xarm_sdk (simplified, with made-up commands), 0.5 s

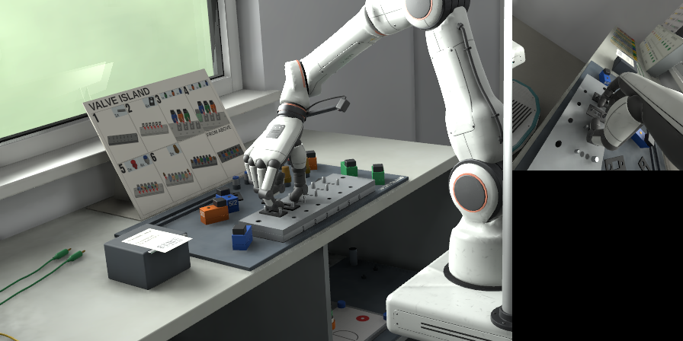R 505 44 36, -6 1 -100, 2 100 1, 17, tips 24 39 154, 24 93 156, 9 62 102, -14 56 88, -30 55 81. Base. Camera -564 1422 656, 61 -74 -29, -78 -62 -8
arm.set_servo_cartesian([504.6, 43.8, 36.2, 179.6, -3.5, 178.8])
arm.set_gripper_position(104)
arm.move_thumb(24.1, 39.2, 154.4)
arm.move_index(24.5, 92.5, 155.9)
arm.move_middle(9.2, 61.8, 101.6)
arm.move_ring(-13.8, 56.2, 88.3)
arm.move_little(-30.5, 55.4, 81.3)
base.move(0.0, 0.0, 0.0)

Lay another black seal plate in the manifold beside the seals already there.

arm.set_servo_cartesian([517.6, 33.4, 67.5, 179.6, -3.5, 178.8])
arm.set_gripper_position(113)
arm.move_thumb(24.2, 39.3, 154.5)
arm.move_index(24.0, 95.0, 156.9)
arm.move_middle(9.2, 61.9, 103.4)
arm.move_ring(-13.7, 57.3, 91.2)
arm.move_little(-30.1, 56.0, 83.1)
base.move(0.0, -0.1, 0.0)
